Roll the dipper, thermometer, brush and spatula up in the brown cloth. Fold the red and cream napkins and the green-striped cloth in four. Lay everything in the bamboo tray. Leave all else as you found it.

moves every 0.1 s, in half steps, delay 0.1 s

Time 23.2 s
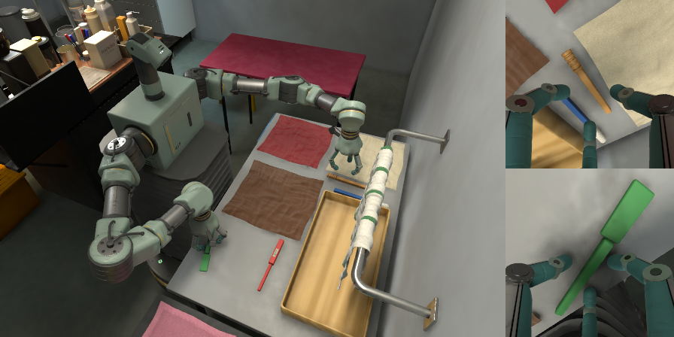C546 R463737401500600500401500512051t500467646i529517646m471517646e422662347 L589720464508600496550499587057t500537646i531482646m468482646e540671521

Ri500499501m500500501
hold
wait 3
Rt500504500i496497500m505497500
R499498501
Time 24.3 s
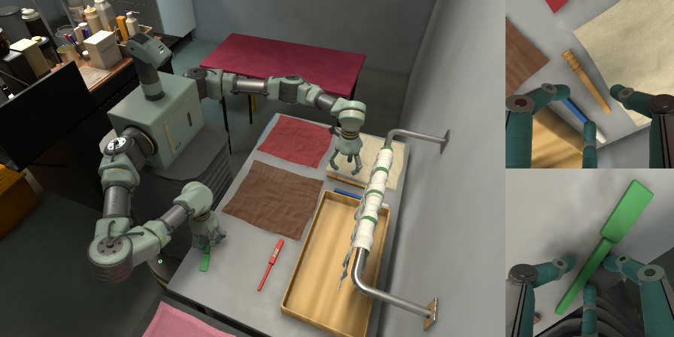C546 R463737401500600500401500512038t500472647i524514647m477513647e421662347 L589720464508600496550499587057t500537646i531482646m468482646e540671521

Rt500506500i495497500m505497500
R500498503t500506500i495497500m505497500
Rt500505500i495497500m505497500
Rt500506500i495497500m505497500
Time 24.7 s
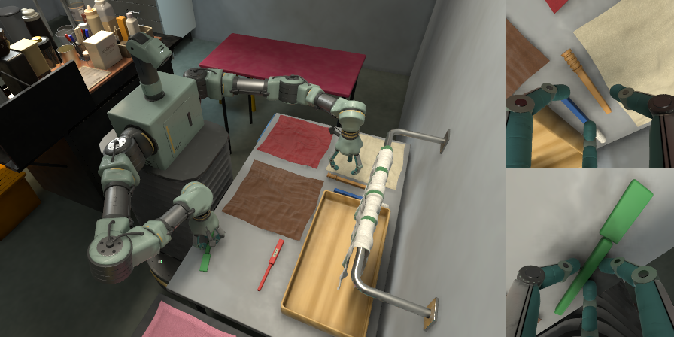C546 R463737401500600500401500512026t500478647i518510647m483510647e421662347 L589720464508600496550499587057t500537646i531482646m468482646e540671521

Rt500506500i495497500m505497500
Rt500503500i495497500m505497500
R499498501t500500499i495497499m500500499
Ri494496499
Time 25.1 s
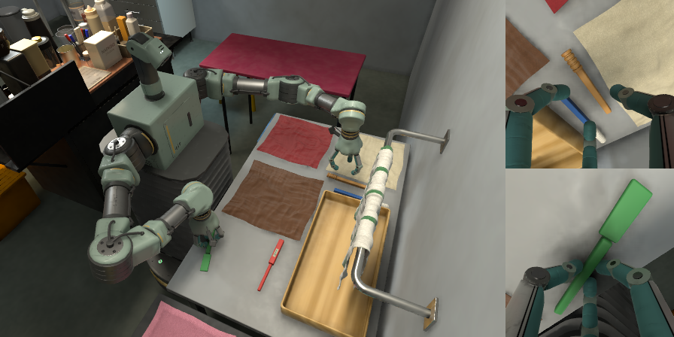C546 R463737401500600500401500512018t500481648i514509648m486508648e421662347 L589720464508600496550499587057t500537646i531482646m468482646e540671521

Ri494496499m499500499
hold
R499498501t500505498i496497497m504497498
Rt500511495i490493493m511493494
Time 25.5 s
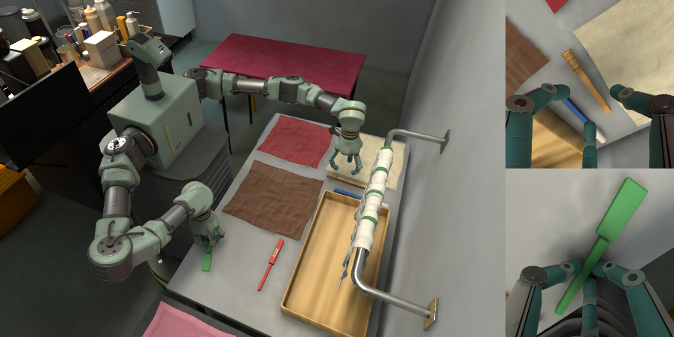C546 R463737401500600500401500512017t500480647i510507647m486508646e421662347 L589720464508600496550499587057t500537646i531482646m468482646e540671521

Rt500517492i484489488m518490489
Rt500517492i485488489m515491491
Ri489488491m509492494
hold
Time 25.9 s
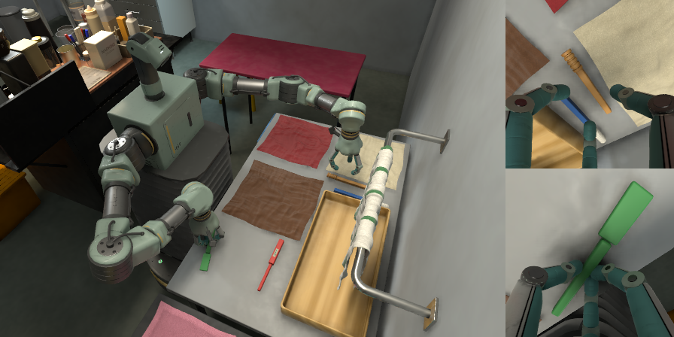C546 R463737401500600500401500512008t500482646i505507645m493506643e421662347 L589720464508600496550499587057t500537646i531482646m468482646e540671521

Ri490487491m507491494
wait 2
R499486501i491486491m507490495
R500476503
R501462501
R504454504i491485491m506490494
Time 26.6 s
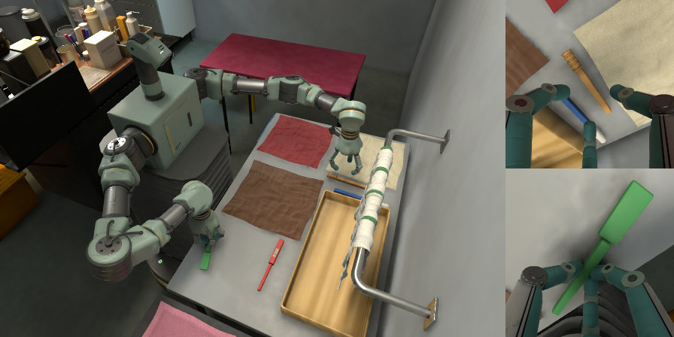C546 R463735401500600500401500512008t500481646i506506645m493506644e421661347 L589720464508600496550499587057t500537646i531482646m468482646e540671521

R514450511500504500500
R525450521500508500500
R542456537500512500500i492485492m505490496
R555464549500514500500
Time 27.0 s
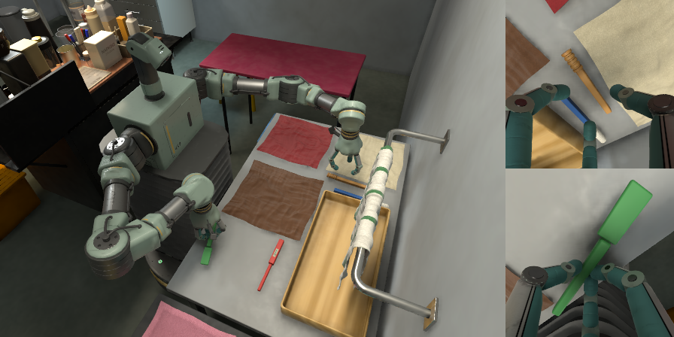C546 R465728402500600500401500514008t500481646i506506645m493506643e422657347 L589720464508600496549499587057t500537646i531482646m468482646e540671521

R564472561500516500500
R567480566500516500500
R564488566500514500500i493484491m504490495
R560492565500512500500
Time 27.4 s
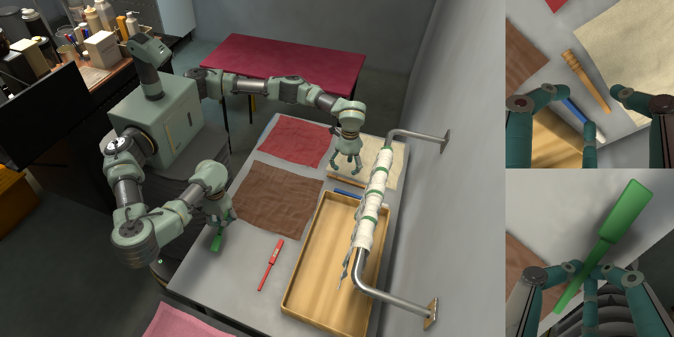C546 R475724411500600500403500522008t500481647i506506645m493505644e436654352 L589720464508600496550499587057t500537646i531482646m468482646e540671521

R557496565500510500500e589496549
R557498565500510500500t500518491i494484492m503490496
R557500568500508500500
R557500568501508499500
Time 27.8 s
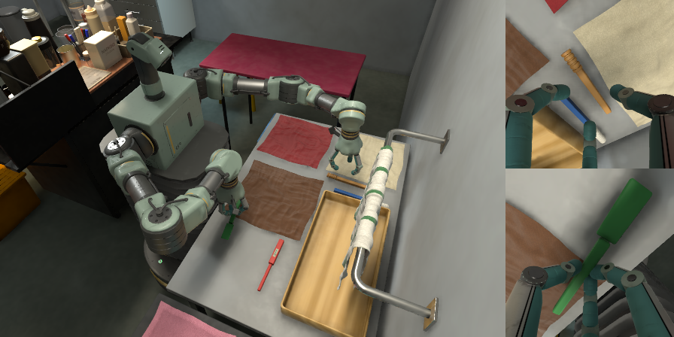C546 R485724422500600500404500528008t500481647i506505645m493505644e451653360 L589720464508600496549499587057t500537646i531482646m468482646e540671521

R556500569501508499500m502490496
R554500568500510497500
R553502569499510499500
R551502568499510499500i494485493m501489497
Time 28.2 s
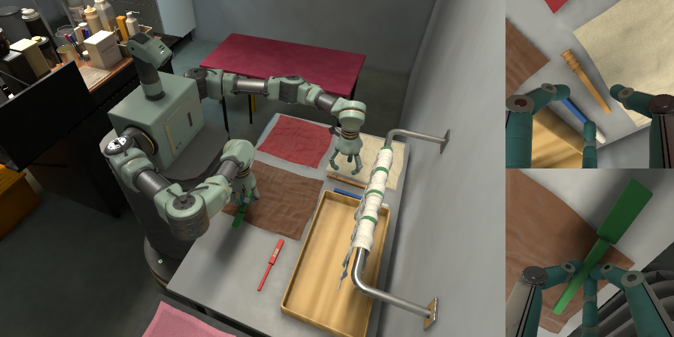C546 R494724432500600500405500533008t500481647i506505645m493505644e463654369 L589720464508600496550499587057t500537646i531482646m468482646e540671521

R551504565500510500500
R548504562501510499500
R547508558501508499500
R542512554501508499500
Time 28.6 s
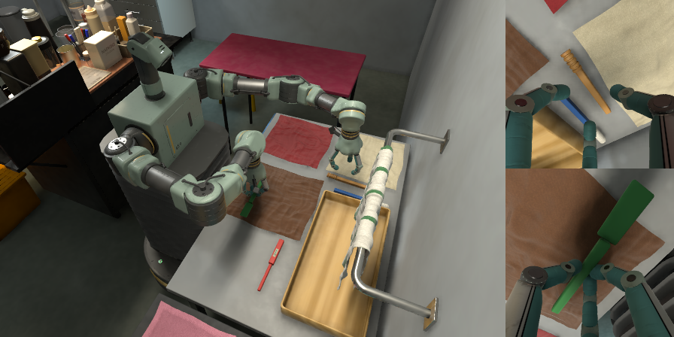C546 R503725443500600500407500538008t500481647i506505645m492505644e473655379 L589720464508600496550500587057t500537646i531482646m468482646e540671521

R535522547
R529532539
R519534529500502500500
R513528521
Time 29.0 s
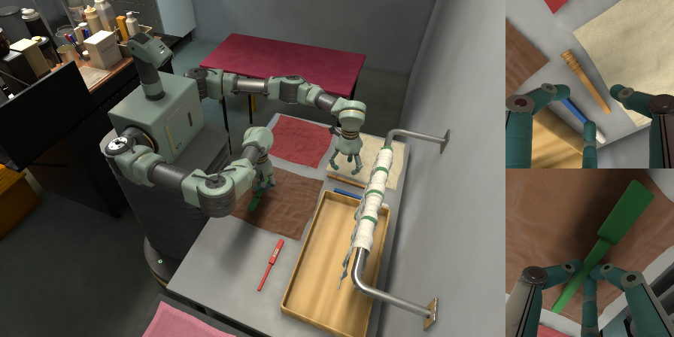C546 R509729450500600500409500541008t500481647i506505645m492505644e480658386 L589720464508600496550500587057t500537646i531482646m468482646e540671521

R507516510
hold
R499502501
hold
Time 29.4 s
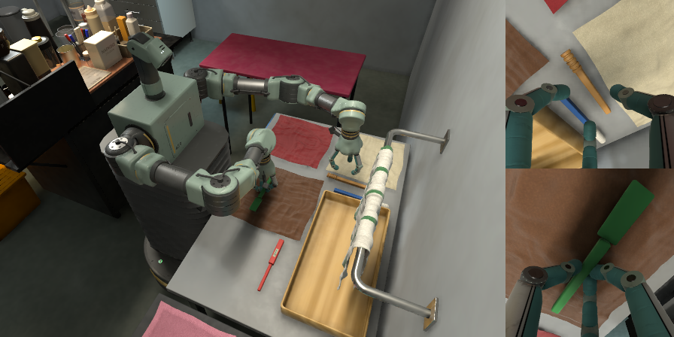C546 R510732452500600500409500541008t500481647i506505645m492505644e482661389 L589720464508600496550500587057t500537646i531482646m468482646e540671521

Rt501519490
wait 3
R497498497
hold
hold
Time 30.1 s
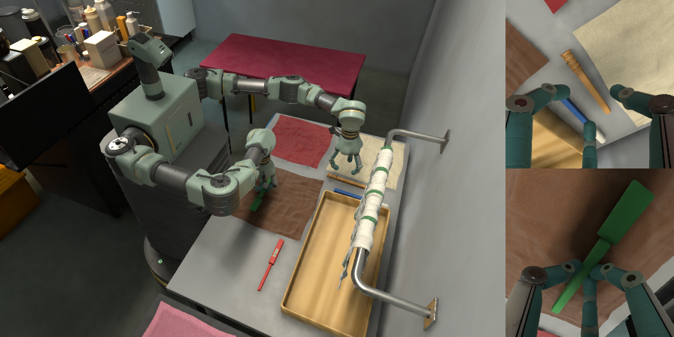C546 R510732452500600500409500541008t500481647i506505645m492505644e482661389 L589720464508600496550500587057t500537646i531482646m468482646e540671521

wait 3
R497500500
R497502500
R497506500
R497506500
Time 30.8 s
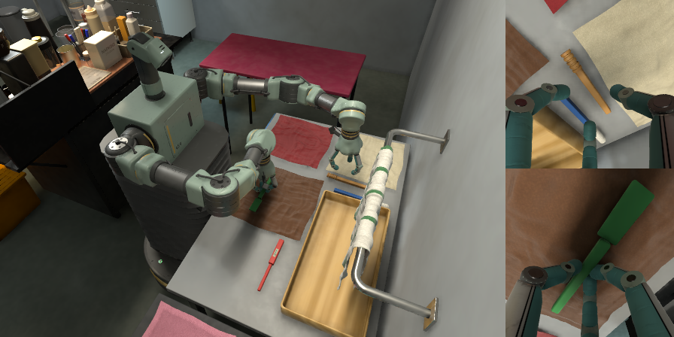C546 R510733452500600500409500541008t500481647i506505645m492505644e482662389 L589720464508600496550500587057t500537646i531482646m468482646e540671521

R497506500
R497506500
R497506500
R496506502
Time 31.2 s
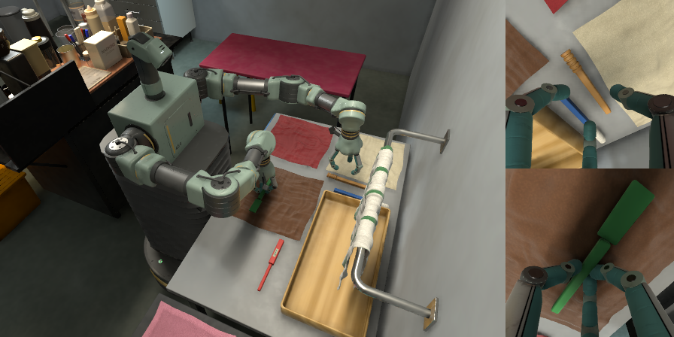C546 R510734452500600500409500541008t500481647i506505645m492505644e482663389 L589720464508600496550500587057t500537646i531482646m468482646e540671521

R496504502
R497504500
R496504499500498500500
R496506499
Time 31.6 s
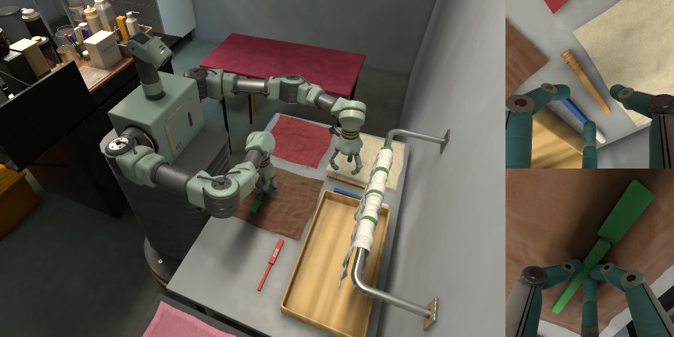C546 R510736452500600500409500541008t500481647i506505645m492505644e482664389 L589720464508600496550500587057t500537646i531482646m468482646e540671521

R496506499
R497506500
R497506500
R497504500
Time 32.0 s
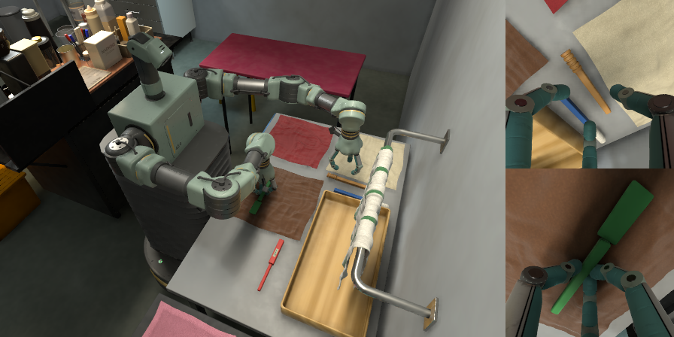C546 R510737452500600500408500540008t500481647i506505645m492505644e482664389 L589720464508600496550500587057t500537646i531482646m468482646e540671521

R497502500t500517492i486490489m513492491
R497498500
hold
hold
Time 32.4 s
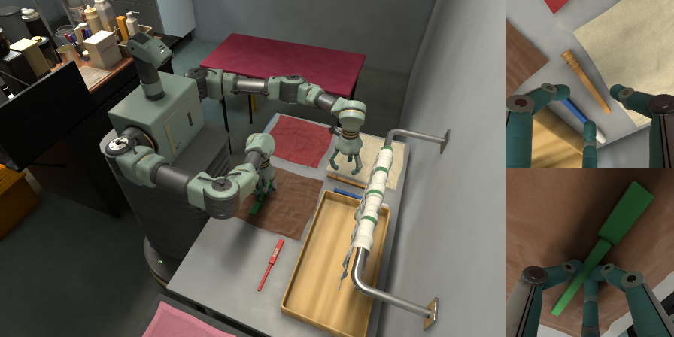C546 R510737452500600500408500540008t500481646i505506645m493506644e482665389 L589720464508600496550500587057t500537646i531482646m468482646e540671521

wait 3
R497494500
Rt500513494i491492493m508494494
Rt500504498i503499499m497500500
Rt500496500i514505502m488505503
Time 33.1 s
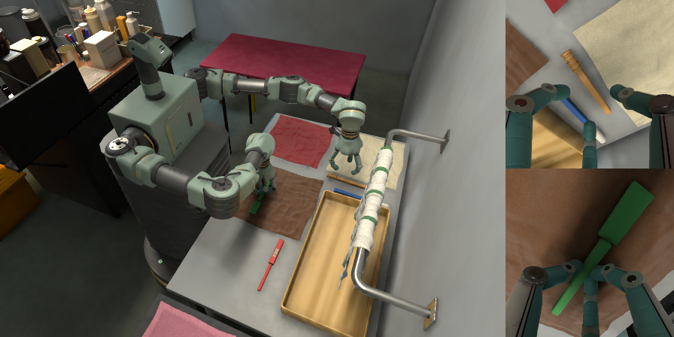C546 R510737452500600500408500540008t500481646i505506645m493506644e482665389 L589720464508600496550500587057t500537646i531482646m468482646e540671521

Rt500495500i516506502m486506503
R499496499t500495500i517506502m485506503
Ri508503501m492503501
Rt500499500i502501500m498501500
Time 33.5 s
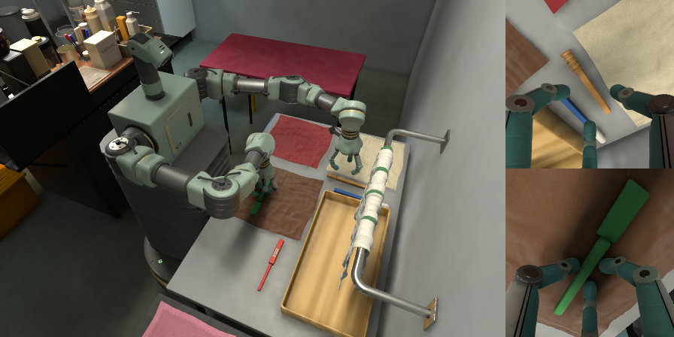C546 R510737452500600500408500540032t500476646i521512646m479512647e482664389 L589720464508600496550500587057t500537646i531482646m468482646e540671521

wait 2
R497486500
R497474497t500498500i502501500m498501500
R497458494
R498448490t500497500i503502500m497502500
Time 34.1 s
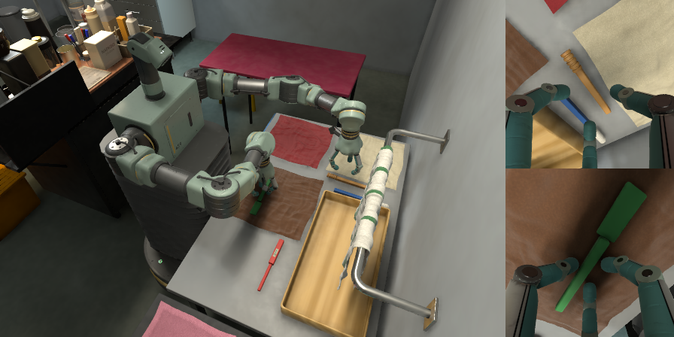C546 R510735452500600500408500540035t500475646i522513646m478513647e482663389 L589720464508600496550500587057t500537646i531482646m468482646e540671521

R501450479i502501500
R501456467t500497500i502501500m498501500
R501466446i502501500
R502470431t500497500i502501500m498501500
